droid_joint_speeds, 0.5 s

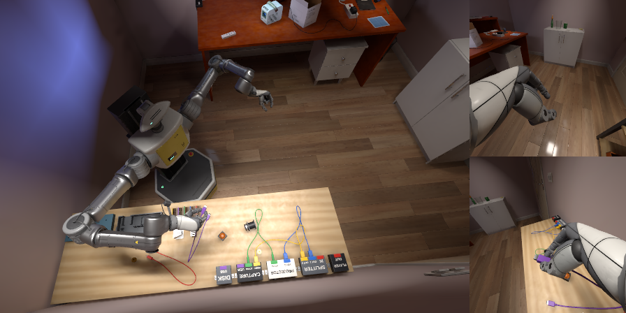R joints 106 96 -94 107 -47 42 -150, 553 -223 314, -8 67 -74, 99 10 -1, 3, tips 16 37 134, 17 64 135, 7 49 68, -11 47 60. L joints 133 126 -109 121 -113 82 -76, 470 541 242, 55 -15 -82, -26 -97 0, 16, tips 15 -28 134, 16 -74 136, 7 -47 80, -11 -43 71. Torso joints 455. Base. Camera 835 -303 1335, -28 35 -89, 82 57 -3

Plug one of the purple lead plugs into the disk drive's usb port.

[0.39, -0.03, 0.11, -0.21, 0.01, 0.09, 0.72, 1.00, -0.002, 0.000, -0.001, 0.000, 0.000, 0.000, 0.000, 0.000, 0.000, 0.000, 0.000, 0.000, 0.00, 0.00, 0.00, 0.00, 0.00, 0.00, 0.00, 0.85, 0.000, 0.000, 0.000, 0.000, 0.000, 0.000, 0.000, 0.000, 0.000, 0.000, 0.000, 0.000, 0.000, 0.000, 0.000, 0.000]
